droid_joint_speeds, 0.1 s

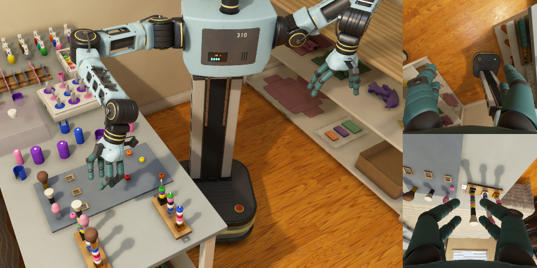R joints 107 63 -111 94 72 -80 -7, 554 -421 191, 27 -33 -91, 77 63 0, 33, tips 19 -25 131, 19 25 131, -19 25 131, -19 -25 131. L joints -9 130 30 112 -47 90 -54, 385 277 361, 0 0 -100, 0 -100 0, 112, tips 19 66 131, 19 -66 131, -19 -66 131, -19 66 131. Torso joints 697. Base. Camera 1333 -246 1076, -73 10 -68, 10 99 4

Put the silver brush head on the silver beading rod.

[-0.03, 0.42, 0.09, -0.17, 0.13, 0.39, -1.26, 0.70, 0.000, 0.000, 0.000, 0.000, 0.000, 0.000, 0.000, 0.000, 0.000, 0.000, 0.000, 0.000, 0.00, 0.00, 0.00, 0.00, 0.00, 0.00, 0.00, 0.00, 0.000, 0.000, 0.000, 0.000, 0.000, 0.000, 0.000, 0.000, 0.000, 0.000, 0.000, 0.000, 0.000, 0.000, 0.000, 0.00]
